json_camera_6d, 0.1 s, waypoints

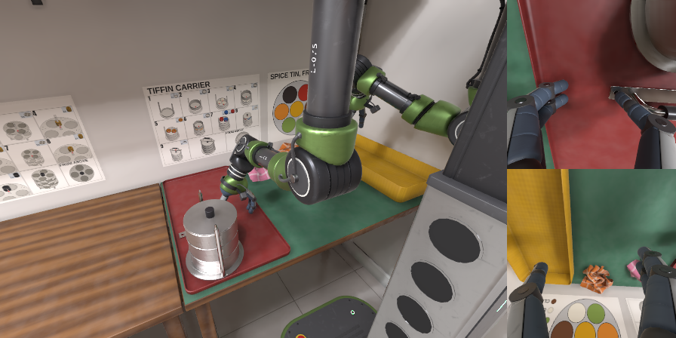R 367 -152 904, -3 77 64, -83 33 -44, 126, tips 0 -75 146, 12 74 147, -12 74 147. L -53 150 823, 9 86 51, -93 26 -28, 68, tips 0 43 145, 12 -42 146, -12 -42 146. Base. Camera 570, -4 -86 -50
{"right": {"position": [0.367, -0.152, 0.904], "rotation": [0.551, 0.543, -0.634, -0.834, 0.330, -0.442], "gripper": 0.126, "thumb": [0.000, -0.075, 0.146], "index": [0.012, 0.074, 0.147], "middle": [-0.012, 0.074, 0.147]}, "left": {"position": [-0.053, 0.150, 0.823], "rotation": [0.369, 0.447, -0.815, -0.925, 0.259, -0.278], "gripper": 0.068, "thumb": [0.000, 0.043, 0.145], "index": [0.012, -0.042, 0.146], "middle": [-0.012, -0.042, 0.146]}, "base": [0.000, 0.000, 0.000]}

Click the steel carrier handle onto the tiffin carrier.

{"right": {"position": [0.367, -0.152, 0.904], "rotation": [0.543, 0.548, -0.636, -0.839, 0.320, -0.441], "gripper": 0.126, "thumb": [0.000, -0.075, 0.146], "index": [0.012, 0.074, 0.147], "middle": [-0.012, 0.074, 0.147]}, "left": {"position": [-0.052, 0.150, 0.824], "rotation": [0.372, 0.447, -0.814, -0.924, 0.262, -0.278], "gripper": 0.068, "thumb": [0.000, 0.044, 0.145], "index": [0.012, -0.042, 0.146], "middle": [-0.012, -0.042, 0.146]}, "base": [0.000, 0.000, 0.000]}
